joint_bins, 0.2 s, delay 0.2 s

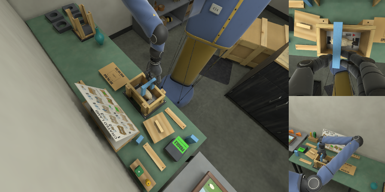R joints 110 45 -121 124 -64 0 -82, 637 -219 280, 6 7 -100, -39 -92 -9, 19, tips 0 -22 175, 15 19 177, -15 20 177. Torso joints 862. Base. Camera 1121 -85 1059, -40 -15 -90, -47 88 6

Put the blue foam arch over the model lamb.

118 114 124 119 126 123 132 7 128 128 128 128 128 128 128 128 128 127 128 128 128
